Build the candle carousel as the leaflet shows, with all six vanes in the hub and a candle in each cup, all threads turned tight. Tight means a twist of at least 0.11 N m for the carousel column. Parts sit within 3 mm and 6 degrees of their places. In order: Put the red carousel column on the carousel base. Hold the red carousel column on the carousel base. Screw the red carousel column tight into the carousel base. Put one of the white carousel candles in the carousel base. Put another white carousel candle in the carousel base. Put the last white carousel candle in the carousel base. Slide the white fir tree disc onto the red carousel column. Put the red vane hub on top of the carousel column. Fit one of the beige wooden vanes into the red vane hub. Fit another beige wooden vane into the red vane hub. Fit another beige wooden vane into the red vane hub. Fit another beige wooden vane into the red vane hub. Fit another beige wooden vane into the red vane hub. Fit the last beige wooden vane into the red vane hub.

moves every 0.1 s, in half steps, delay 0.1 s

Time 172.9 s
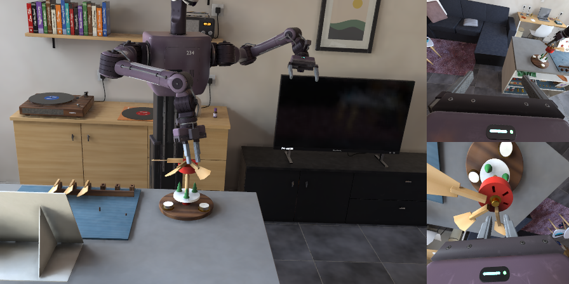C521 R489666618519593469586500551026e407591664 L609615755499553415400495498110e547607845

R429462519500510500500
R401480525500512500500e416488514
R385490529500514500500e404494522
R380498531500516500500e401504530
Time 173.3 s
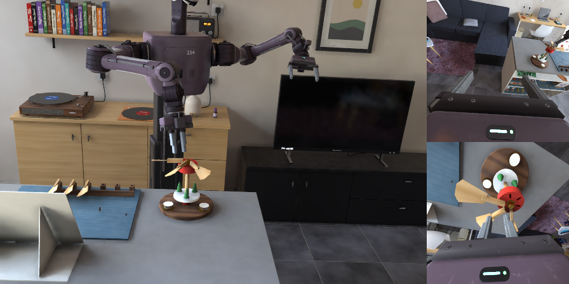C521 R472660622516593468589500545026e394587666 L609615755499553415400495498110e547607845

R382502531500516500500e407504538
R383506530501516502500
R384510531503516501500
R386522531502516499500
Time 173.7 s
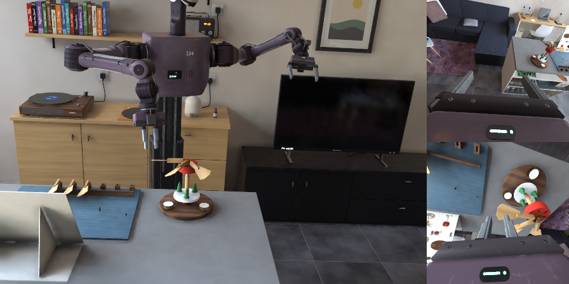C521 R446660629512593466594500533026e371589675 L609615755499553415400495498110e547607845

R386536531500516500500
R390546529500516500500
R395556526500514500500
R401566525501514502500e448512567
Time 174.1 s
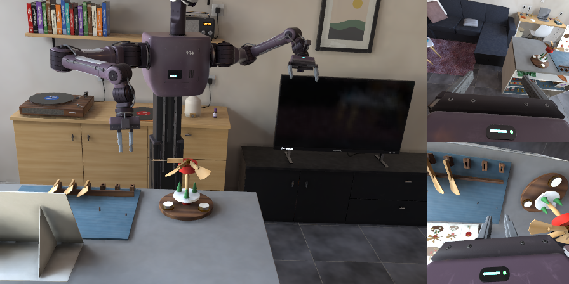C521 R422669635508593465598500522026e353594690 L609615755499553415400495498110e547607845

R408572525501514502500
R409574524500512500500
R410576526500512500500
R414572524500512500500
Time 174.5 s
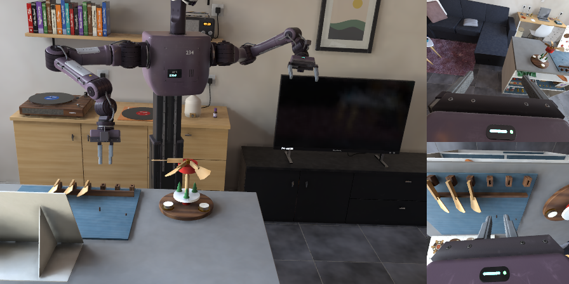C521 R401685640504594465599500512026e342596705 L609615755499553415400495498110e547606845

R419566521497510499500
R435552518497508499500
R453538514500506500500
R477520507
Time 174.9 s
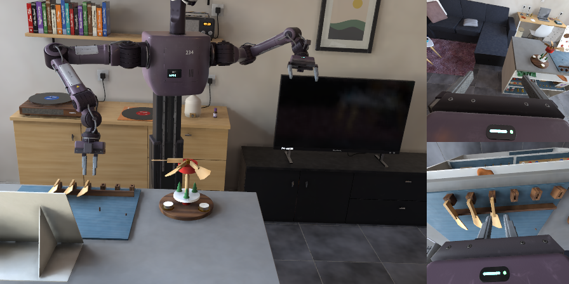C521 R385699644501593464600500504026e338597715 L609615755499553415400495498110e547606845

R493504503
R499498503
hold
hold
hold
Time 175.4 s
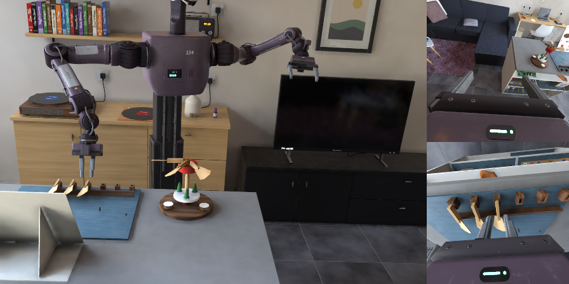C521 R383701645501593464600500504026e338596717 L609615755499553415400495498110e547606845

R501516502500502500500
R501532502
R499536503
R498530501
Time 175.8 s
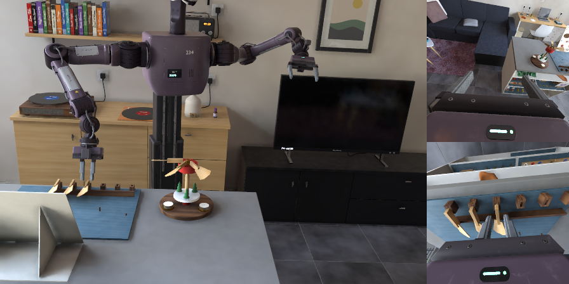C521 R383705645501593464600500503026e339597714 L609615755499553415400495498110e547606845

R499518503
hold
hold
hold
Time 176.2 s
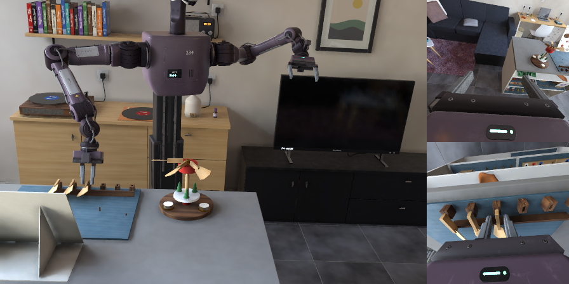C521 R383709645501593464600500503026e339598712 L609615755499553415400495498110e547606845

hold
R498500501500500500474
hold
hold
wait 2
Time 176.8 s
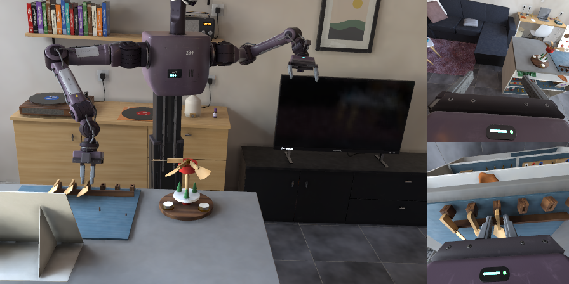C521 R383709645501593464600500503018e339598712 L609615755499553415400495498110e547606845

hold
R501486502
R501462502
R509442500499496498500
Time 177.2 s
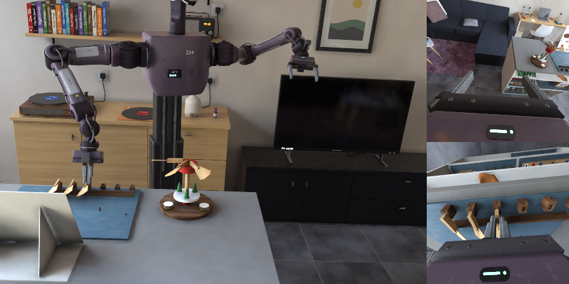C521 R383708645501593464600500503007e339597712 L609615755499553415400495498110e547606845

R523432498499490498500
R548426493500480500500
R569422487501472502500
R583420484500466500500
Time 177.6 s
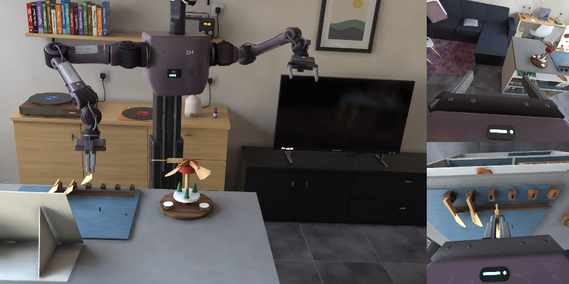C521 R389693644504593464599500511007e338596716 L609615755499553415400495498110e547606845

R586420485500464500500
R586418485500464500500
R584418486500464500500
R587420487500464500500e534486437 Le498500501
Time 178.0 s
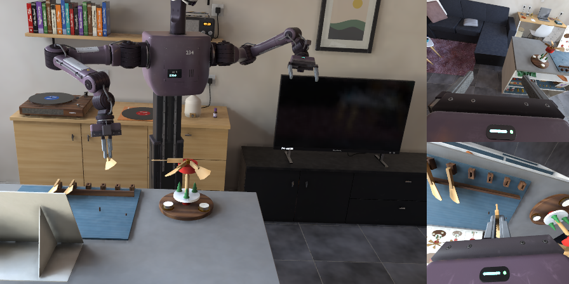C521 R408675640514593466593500537007e341596708 L609615755499553415400495498110e547606845

R591424485500462500500e542478431
R594432483500460500500
R602446486502458499500
R608456484500456500500
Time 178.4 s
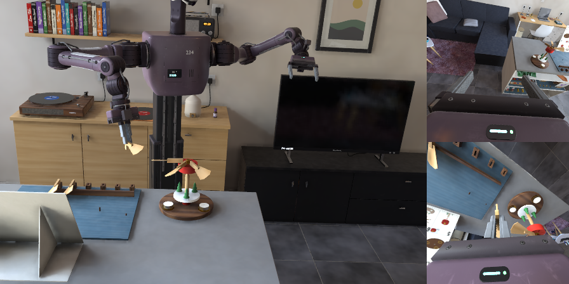C521 R429658637522593472578500563007e350592693 L609615755499553415400495498110e547606845

R612468484500452500500
R614482483499450498500e582480436
R614492483499452498500e588482442
R615498485499452498500e596486447
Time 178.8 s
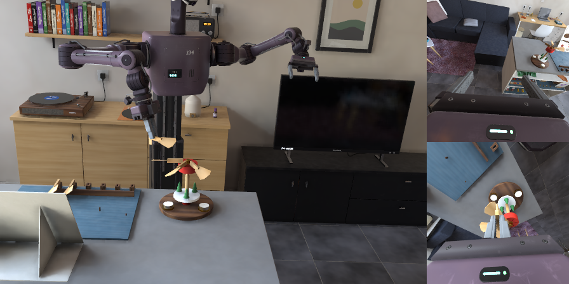C521 R454652633531594483550500587007e367588678 L609615755499553415400495498110e547606845

R615506485499452498500e606488453
R608518484499454498500
R598530486497458499500
R577540489497466499500
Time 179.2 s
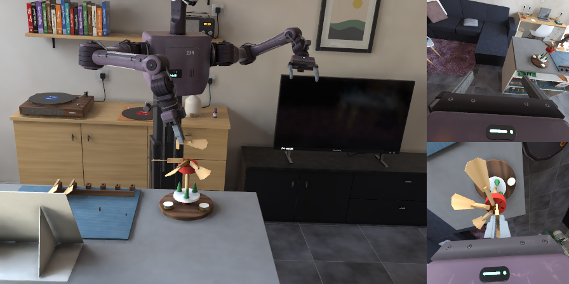C521 R480653629535593495515499599007e390585667 L610615755499553415400495498110e547606845

R552544493500476500500
R525534497500486500500
R506514499
hold
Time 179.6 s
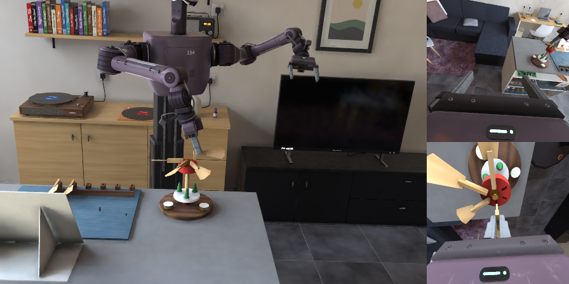C521 R494662627535594502495500600007e405588664 L610615755499553415400495498110e547606845

hold
hold
hold
hold
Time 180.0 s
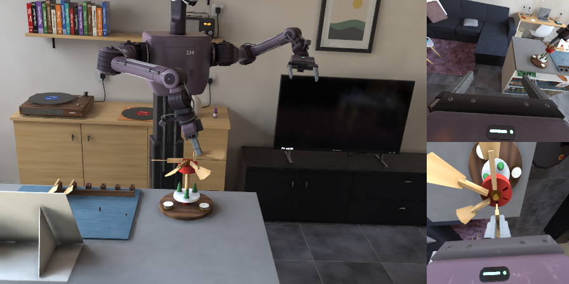C521 R494662627536593502495500600007e405588664 L609615755499553415400495498110e547606845

R496502502
R495506503
R495506503
R496504502
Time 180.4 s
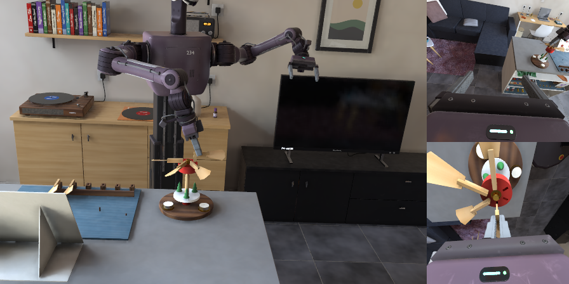C521 R494663627535593502495500600007e405588664 L610615755499553415400495498110e547606845

R496504502
R497504504
R499504503
R498504501
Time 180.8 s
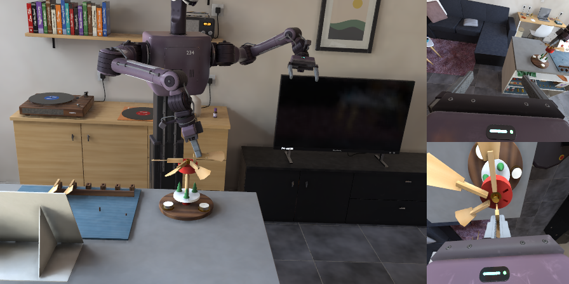C521 R494664627535593502495500600007e405589664 L609615755499553415400495498110e547606845

R496506502
R496508502
R496510502
R498510501
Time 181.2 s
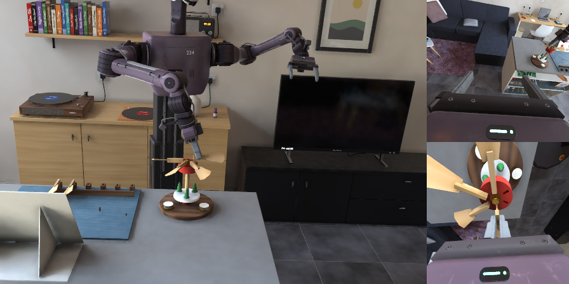C521 R494666627535593502495500600007e406590664 L609615755499553415400495498110e547606845

R498508501
R496508502
R497508499499504498500
R496506497499512498500
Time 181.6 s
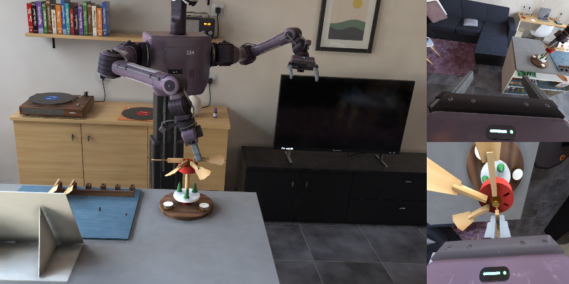C521 R494668627535594502495500600007e406591664 L609615755499553415400495498110e547606845

R497502493500524500500
R497500490500532500500
R497500488499536498500
R495498489499536498500
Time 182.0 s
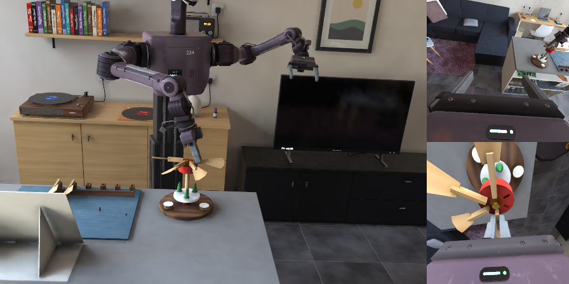C521 R493669625535593496511500599007e405593664 L609615755499553415400495498110e547606845

R495498489500536500500e502500499
R493500490500536500500e505498502
R493500490500536500500
R491498491499536498500
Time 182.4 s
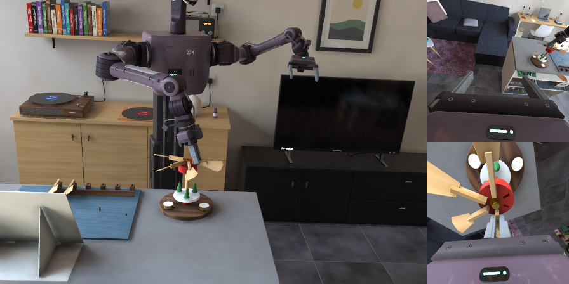C521 R493669623533593486539500592007e404593664 L609615755499553415400495498110e547606845

R491498491499536498500
R491498491500536500500
R489498492500536500500
R489498492500536500500
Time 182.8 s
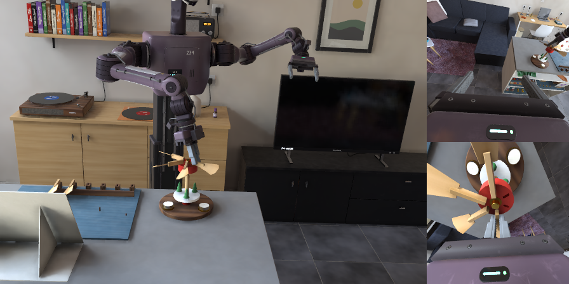C521 R491669620528593478563500578007e404595664 L609615755499553415400495498110e547606845

R488498494500534500500
R488500494498534501500
R491502495500526500500
R493502499500516500500
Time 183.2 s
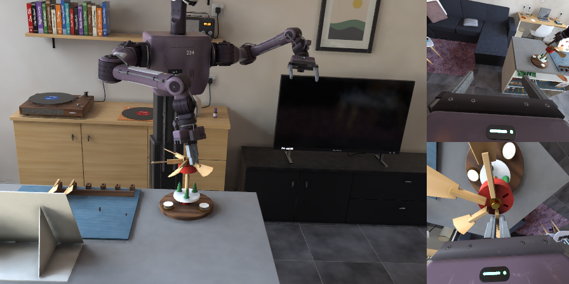C521 R489669618521593471582500558007e406596664 L609615755499553415400495498110e547606845

hold
hold
R498500501499496498500
R499500503499492498500
